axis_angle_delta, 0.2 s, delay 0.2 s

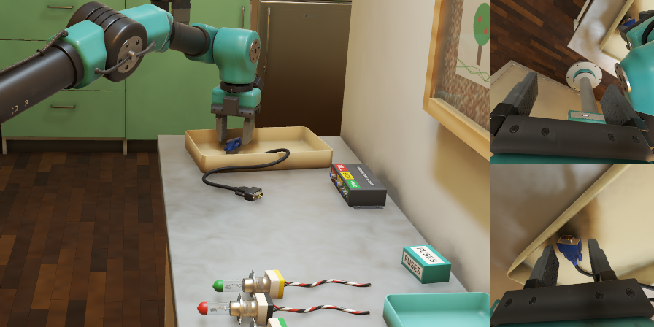R 768 149 38, 0 0 -100, 70 -71 0, 46. L 684 311 258, 0 0 -100, 0 -100 0, 94. Camera -58 -1324 545, 48 82 -32, 87 -49 5

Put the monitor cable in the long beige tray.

right position: -1.9 -4.5 4.0; rotation: 0.00 0.00 1.00 13.2
